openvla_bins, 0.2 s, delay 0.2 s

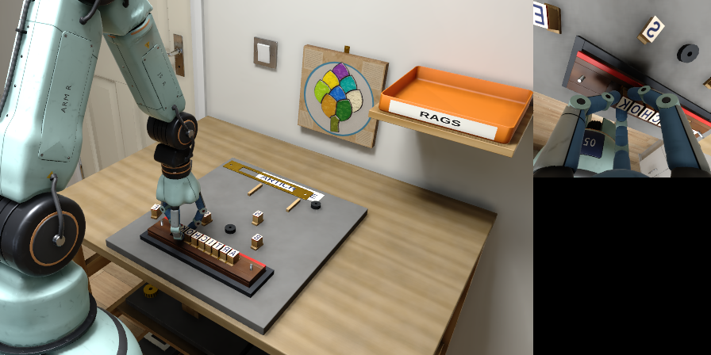R -187 115 1072, -2 85 53, 83 31 -46, 15, tips 0 -11 145, 17 8 146, -16 8 146. Base. Camera 739, 4 -85 -53

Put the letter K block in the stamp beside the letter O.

128 128 128 128 128 128 31 128 125 128 135 130 130 122 130 130 128 128 128
